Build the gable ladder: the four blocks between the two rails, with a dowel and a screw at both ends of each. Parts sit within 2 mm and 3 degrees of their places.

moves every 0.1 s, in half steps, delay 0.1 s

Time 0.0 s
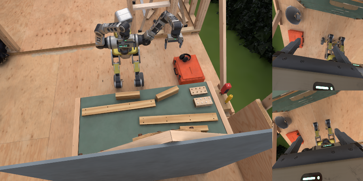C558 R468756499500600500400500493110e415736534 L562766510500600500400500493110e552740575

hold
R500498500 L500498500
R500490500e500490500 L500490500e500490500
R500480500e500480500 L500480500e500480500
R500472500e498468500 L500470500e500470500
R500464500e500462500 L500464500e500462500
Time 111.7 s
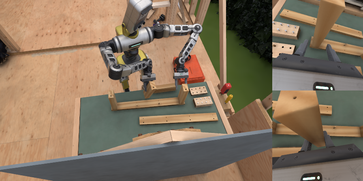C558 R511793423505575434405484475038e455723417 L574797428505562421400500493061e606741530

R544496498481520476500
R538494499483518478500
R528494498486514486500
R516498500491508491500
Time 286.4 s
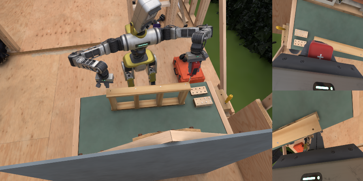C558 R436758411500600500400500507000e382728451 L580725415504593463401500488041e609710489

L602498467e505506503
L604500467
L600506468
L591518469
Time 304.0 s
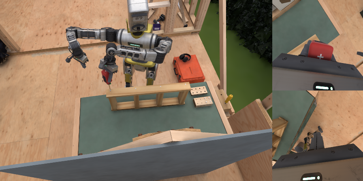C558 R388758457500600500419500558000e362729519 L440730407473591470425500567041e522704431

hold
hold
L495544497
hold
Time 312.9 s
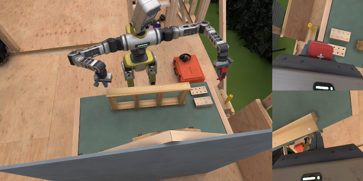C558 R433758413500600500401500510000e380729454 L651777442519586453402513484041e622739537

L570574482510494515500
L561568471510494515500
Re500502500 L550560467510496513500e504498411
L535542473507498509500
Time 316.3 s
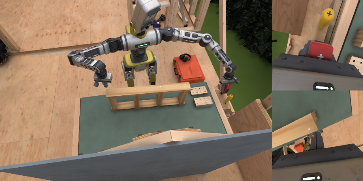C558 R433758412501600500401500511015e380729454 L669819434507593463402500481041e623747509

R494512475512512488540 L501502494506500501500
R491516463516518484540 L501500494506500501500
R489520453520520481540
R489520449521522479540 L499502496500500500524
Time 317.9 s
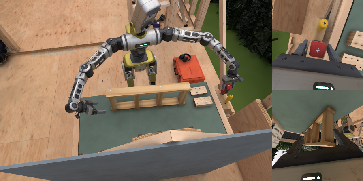C558 R425773378565569532437526573100e401738432 L669805433507594467402500481065e623743508

R498522512521524479500 L498428502510492513500e492478475
R499520522521524477500 L496440503513486518534e489480453
R499522536521524477500 L488448504517484524500e481478436
R500522544521524479500 L478454505520482526500e476478427
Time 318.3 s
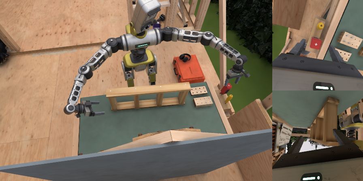C558 R425778381581552528455523587100e397745435 L669790433499597474404492474095e622738503

R501522550521524479500e429518573 L463468507522482527500
R503522552523522477500 L453478509520482526500
R503518550521520479500 L445490508519484524500
R502520546518520481500e460514560 L445498510517484524500
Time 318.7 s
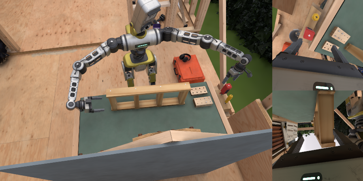C558 R425783392592534521474513596100e383749449 L661784435483598487411479459099e617734491

R501518538516518484500e469520553 L447500507515486522500
R500514528512514486500e480524543 L454500504513488518500
R501512524510510488500e487524536 L460500504512490514500
R499512524511510490500e487524536 L460500504512490514500
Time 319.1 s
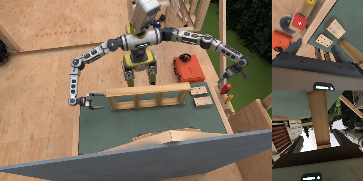C558 R426786399597521512486506599100e376752460 L650784436469595495419472448099e617734491

R499510520509508491500e490522532 L450498507515488518500
R498506516507506493500e493518525 L439498509517484524500
R499504508503504495500e497510519 L432498507520482527500
R501502504e499508506 L430496508520482527500
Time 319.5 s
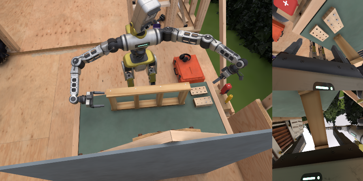C558 R425788403599515508492500600100e374756467 L639783438456590503430467437099e618735493

L432494503520482527500
L433496499520482527500
L434496493520482529500
L436496487520480529500
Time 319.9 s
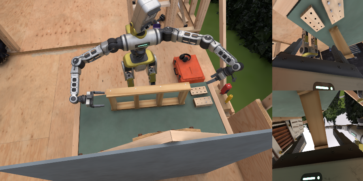C558 R426788404599515507492500600100e374757468 L624783438438578508446465423099e619738494

L439494480520480527500
L440494476520482527500
L444494472520482527500
L447494465520482527500
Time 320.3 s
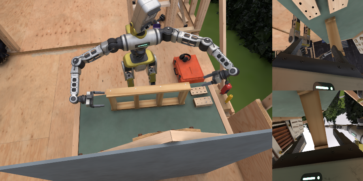C558 R426788404599515508492500600100e374757468 L610781433421561509467470411099e617743490

L448494459520482527500
L447494455520482527500
L451494456520482527500
L454498458520480527500
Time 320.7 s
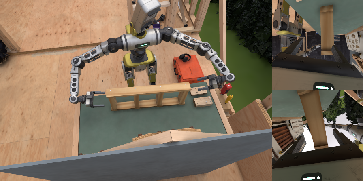C558 R426788403599515507492500600100e374757468 L600780425411545506482477404099e614746485

L460506461522480527500e481538476
L469516468520482527500e477548481
L479528477520482526500e480550489
L486534486517484522500e483544496
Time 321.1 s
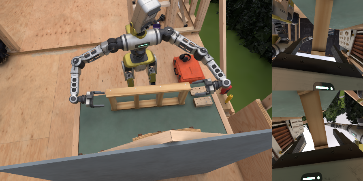C558 R425788403599515507492500600100e374757468 L592782418403525499499491400099e610754480

L493528493512488516500e488534498
L497520496508492511500e490524497
L500512498505496505500
hold
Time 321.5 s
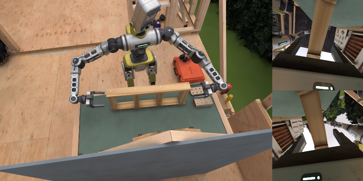C558 R426788404599515507492500600100e374757468 L591788416401515492508500400099e606762479

hold
hold
R510506501500500498500 L490504499498500502500
R525512503501500494500 L474510500499500506500
R547520504502500488500e510534501 L451520499500500512500e500542526
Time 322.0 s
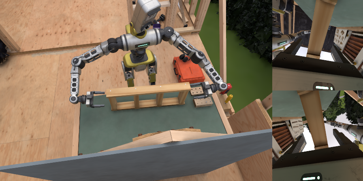C558 R426788403599514507492500600100e374758468 L590788416401514492508500400099e606763479

R563524505502500484500e517556504 L435524497498500516500e490558528
R572524506502500486500e523564507 L426524494498498516500e489556526
R567520505500500488500e523562507 L431518496500498512500e489544522
R551512503501500492500e521546505 L447512497499500508500e488534514
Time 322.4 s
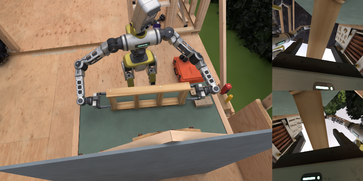C558 R438793404600504508492500600100e378768469 L577793415400504492508500400099e605772484

R533506503499500496500e513530504 L465508497
R516502502500500498500 L482504499500500502500
hold
hold
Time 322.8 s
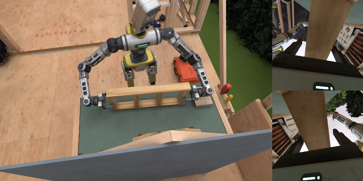C558 R446795405600500508492500600100e381775469 L569794415400500492508500400099e604777486

hold
R500500500500500500460 L500500500500500500460
R500500500500500500460 L500500500500500500460
R500502500500500500460e505508503 L500500500500500500469
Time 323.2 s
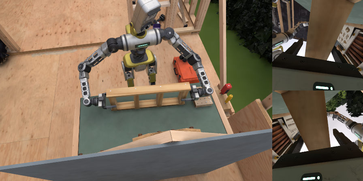C558 R446794405600500508492500600091e381775469 L569794415400500492508500400078e604778487

R500500500500500500484
hold
hold
hold
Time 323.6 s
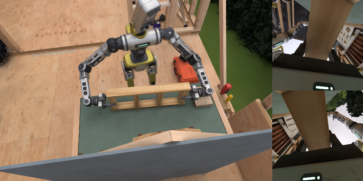C558 R446795405600500507493500600064e381776470 L569794415400500492508500400063e603777486

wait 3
R500496500 L502496498
R500490500e502504502 L502490498
R500482500e501504504 L502480498
R498472502e499500504 L502472500498498500500
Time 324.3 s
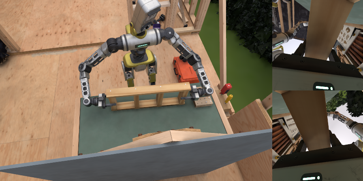C558 R446794405600500507493499600064e381776470 L569794415400500493507501400063e604777486

R498470502494498501500e499500504 L500470500494498499500
R498472502490498499500e501504504 L500470500488498500500
R498478502484498498500e507512505 L500476500484498498500
R496484503478498499500e513520504 L500482500478498499500
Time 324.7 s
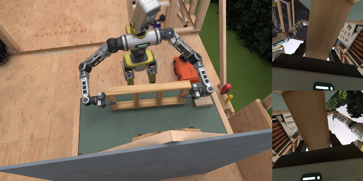C558 R446788405600500507493507600064e382778472 L569788415400500493507494400063e605776488

R496490503473498498500e517526504 L498492500473498498500
R494496503469498498500 L498496498469498498500
R494496503467498497500 L498496498465498499500
R494498503465498497500 L498496500463498497500
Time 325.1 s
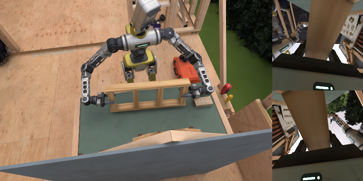C558 R446788405600500507493525596064e384782472 L568788414400500493507475403063e605776488

R494496503463498497500 L498494500463498497500
R494496503463498497500 L498496500463498497500
R494496501463498497500 L496496501461498497500
R494496501463498497500 L496496501462498499500
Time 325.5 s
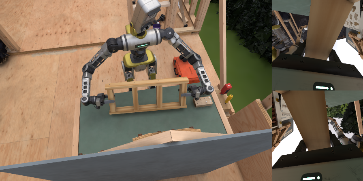C558 R445788405600500507494551586064e386784473 L567788414400500493506450414063e604778488

R494496501464498499500 L498496498464498499500
R496496503464498499500 L498496500464498499500
R494498503463498497500 L498496500463498497500
R494498503463498497500 L498496500461498497500
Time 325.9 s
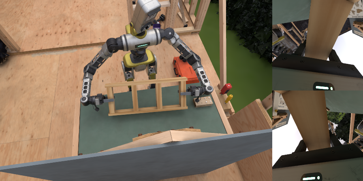C558 R444788404600500507495573569064e388787473 L566788414400500493505428431063e603779488

R494498501464500499500 L496496499462498499500
R494496501464500499500 L498496500464498499500
R494496501464498499500 L498494500464498499500
R494496501464500499500 L498494500462498499500
